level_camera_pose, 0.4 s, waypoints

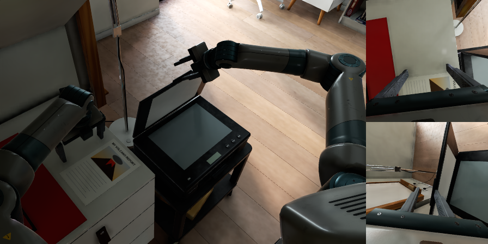R 54 742 884, -49 71 50, 50 70 -50, 50. L -266 823 572, -15 98 15, 71 0 71, 128. Camera 1606, 6 76 65, 100 -8 0
R513686471451571550550570450050 L434706393485598515571500571128

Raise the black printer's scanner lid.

R517686465448567552547574452050 L434709393
